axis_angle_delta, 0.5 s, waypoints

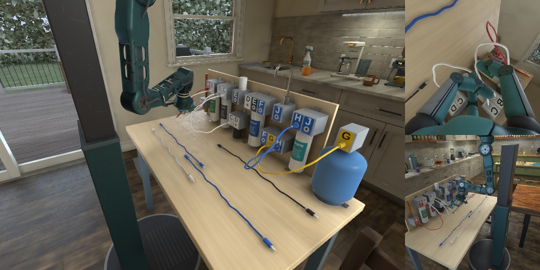R 328 182 191, 43 58 -69, 61 38 70, 27, tips 0 29 107, 16 9 152, -15 9 153. Base. Camera -134 -735 579, 47 75 -46, 85 -53 0

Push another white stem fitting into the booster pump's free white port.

position: -9.1 15.3 -9.1; rotation: -0.14 -0.19 0.97 34.2; thumb: 0.0 0.0 0.0; index: 0.0 0.0 0.0; middle: 0.0 0.0 0.0
base: 0.0 0.0 0.0
